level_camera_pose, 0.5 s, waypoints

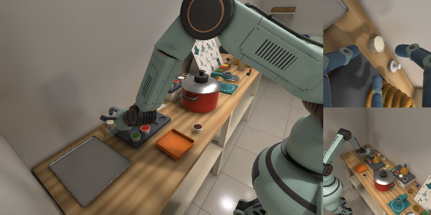R -233 463 598, -61 54 58, 40 -42 81, 64, tips 0 -40 146, 35 20 147, -34 20 147. Base. Camera 545, -3 55 83, 100 5 0
R442616400439554558540458581064t500500500i500500500m500500500 B500500500

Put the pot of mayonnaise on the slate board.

R432621413445552565549457576064t500499501
